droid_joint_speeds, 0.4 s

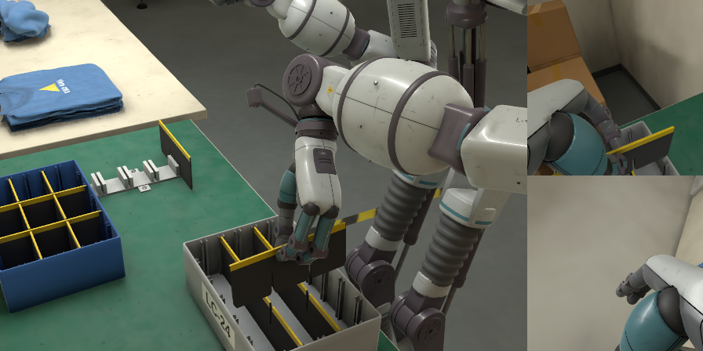R joints -16 8 42 140 47 -29 76, 439 -478 381, 91 42 6, 42 -91 0, 119, tips 21 -14 152, 30 130 154, 6 130 155. L joints 76 56 -91 134 37 -115 168, 503 268 193, 35 -4 -94, -7 -100 2, 0, tips 23 -49 151, 31 -69 151, 6 -68 149. Torso joints 550. Camera 888 953 812, -38 -76 -53, -89 45 0

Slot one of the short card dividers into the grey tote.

[0.00, 0.00, 0.00, 0.00, 0.00, 0.00, 0.00, 0.00, 0.000, 0.000, 0.000, 0.000, 0.000, 0.000, 0.000, 0.000, 0.000, -0.08, -0.01, -0.01, -0.06, -0.03, 0.09, 0.00, 1.00, 0.000, 0.000, 0.000, 0.000, 0.000, 0.000, 0.000, 0.000, 0.000, 0.000]
